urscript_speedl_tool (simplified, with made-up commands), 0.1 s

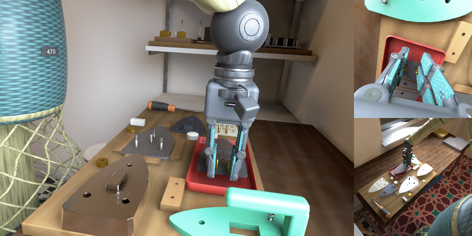R 95 212 400, 1 100 0, -98 1 19, 27. Camera 280, 2 31 95, 100 -5 0

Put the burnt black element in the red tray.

speedl(in_tool([0.002, 0.001, 0.058, 0.00, 0.00, 0.00]), a=5)
rq_move(255)
